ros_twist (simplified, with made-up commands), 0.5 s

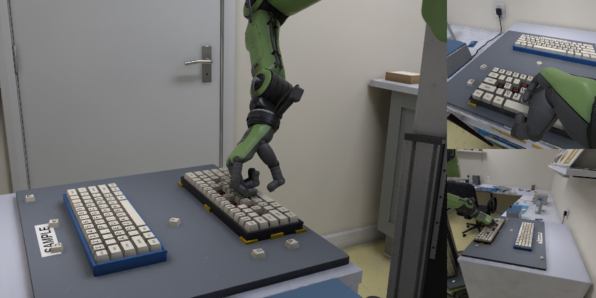R 282 -284 36, 12 49 -87, 89 -45 -13, 12, tips 17 27 107, 18 65 104, 6 43 74, -10 41 66. Base. Camera 1003 133 364, -79 -55 -28, -58 82 1

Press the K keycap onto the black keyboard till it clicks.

twist: {linear: {x: 0.000, y: 0.000, z: 0.000}, angular: {x: 0.00, y: 0.00, z: 0.00}}
gripper: {position: 0.015}
thumb: {thumb_x: 0.000, thumb_y: 0.000, thumb_z: 0.000}
index: {index_x: -0.002, index_y: 0.004, index_z: 0.004}
middle: {middle_x: 0.000, middle_y: 0.000, middle_z: 0.000}
ring: {ring_x: 0.002, ring_y: -0.002, ring_z: 0.002}
cmd_vel: {linear: {x: 0.000, y: 0.000}, angular: {z: 0.000}}
